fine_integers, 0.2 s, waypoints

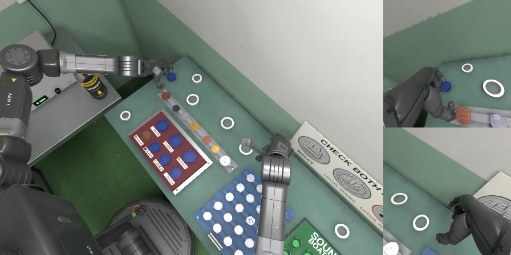R 645 -112 82, -4 24 -97, 99 16 0, 48, tips 15 4 124, 15 90 124, 6 43 74, -10 40 66, -21 39 59. L 582 363 51, 10 -23 -97, -90 -44 1, 36, tips 16 -12 112, 15 -82 113, 6 -43 74, -10 -40 66, -21 -39 60. Base. Camera 337 -203 911, 19 35 -92, 76 -64 -9
64451,-11222,8168,-19079,-22461,-2357,4761,1526,403,12397,1508,8988,12420,601,4340,7431,-980,4014,6564,-2147,3893,5943,58235,36257,5093,25283,-15788,3206,3561,1563,-1203,11187,1505,-8193,11265,628,-4336,7414,-954,-3990,6590,-2087,-3939,5973,0,0,0

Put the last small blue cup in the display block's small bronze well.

64445,-11235,8183,-19076,-22457,-2359,4762,1518,395,12348,1512,8983,12423,603,4343,7369,-981,4007,6568,-2122,3889,5937,61052,38873,3220,25819,-15215,3229,3555,1555,-1196,11186,1508,-8188,11270,629,-4337,7424,-956,-3991,6586,-2066,-3939,5990,-1,-2,0
